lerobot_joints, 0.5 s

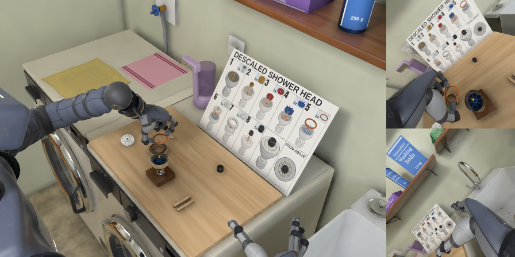R joints 16 23 34 140 63 -82 82, 457 -273 315, 50 86 -10, 86 -51 -7, 96, tips 15 -12 123, 21 106 124, 4 106 125, -13 107 122, -28 104 102. L joints 48 46 -36 122 43 -98 48, 522 224 130, 0 0 -100, -100 -2 0, 24, tips 17 -20 107, 17 -73 108, 6 -45 64, -10 -42 58, -22 -41 52. Torso joints 668. Camera 89 -569 930, 44 63 -64, 82 -57 0
{"right_j1.pos": 15.7, "right_j2.pos": 23.0, "right_j3.pos": 34.3, "right_j4.pos": 140.1, "right_j5.pos": 63.3, "right_j6.pos": -82.4, "right_j7.pos": 81.7, "right_grip.pos": 100, "right_thumb_x.pos": 15.0, "right_thumb_y.pos": -12.0, "right_thumb_z.pos": 123.1, "right_index_x.pos": 21.1, "right_index_y.pos": 105.6, "right_index_z.pos": 124.2, "right_middle_x.pos": 3.9, "right_middle_y.pos": 106.3, "right_middle_z.pos": 125.3, "right_ring_x.pos": -12.5, "right_ring_y.pos": 106.7, "right_ring_z.pos": 121.6, "right_little_x.pos": -28.1, "right_little_y.pos": 104.3, "right_little_z.pos": 102.2, "left_j1.pos": 48.1, "left_j2.pos": 46.2, "left_j3.pos": -36.4, "left_j4.pos": 121.8, "left_j5.pos": 42.9, "left_j6.pos": -98.1, "left_j7.pos": 48.4, "left_grip.pos": 25, "left_thumb_x.pos": 16.9, "left_thumb_y.pos": -19.9, "left_thumb_z.pos": 106.6, "left_index_x.pos": 16.8, "left_index_y.pos": -73.1, "left_index_z.pos": 107.9, "left_middle_x.pos": 6.4, "left_middle_y.pos": -44.9, "left_middle_z.pos": 64.3, "left_ring_x.pos": -10.4, "left_ring_y.pos": -42.2, "left_ring_z.pos": 57.6, "left_little_x.pos": -21.6, "left_little_y.pos": -41.0, "left_little_z.pos": 52.4, "t1.pos": 667.6}

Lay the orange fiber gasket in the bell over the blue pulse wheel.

{"right_j1.pos": 15.6, "right_j2.pos": 23.0, "right_j3.pos": 34.4, "right_j4.pos": 140.1, "right_j5.pos": 63.4, "right_j6.pos": -82.4, "right_j7.pos": 81.6, "right_grip.pos": 100, "right_thumb_x.pos": 14.9, "right_thumb_y.pos": -12.0, "right_thumb_z.pos": 123.1, "right_index_x.pos": 21.1, "right_index_y.pos": 105.6, "right_index_z.pos": 124.3, "right_middle_x.pos": 3.9, "right_middle_y.pos": 106.3, "right_middle_z.pos": 125.3, "right_ring_x.pos": -12.6, "right_ring_y.pos": 106.7, "right_ring_z.pos": 121.6, "right_little_x.pos": -28.2, "right_little_y.pos": 104.3, "right_little_z.pos": 102.2, "left_j1.pos": 45.1, "left_j2.pos": 43.0, "left_j3.pos": -40.5, "left_j4.pos": 126.4, "left_j5.pos": 38.1, "left_j6.pos": -99.2, "left_j7.pos": 52.7, "left_grip.pos": 9, "left_thumb_x.pos": 16.9, "left_thumb_y.pos": -23.8, "left_thumb_z.pos": 105.6, "left_index_x.pos": 17.1, "left_index_y.pos": -69.1, "left_index_z.pos": 106.6, "left_middle_x.pos": 6.4, "left_middle_y.pos": -44.9, "left_middle_z.pos": 64.2, "left_ring_x.pos": -10.6, "left_ring_y.pos": -42.4, "left_ring_z.pos": 57.3, "left_little_x.pos": -21.0, "left_little_y.pos": -40.6, "left_little_z.pos": 52.7, "t1.pos": 667.6}
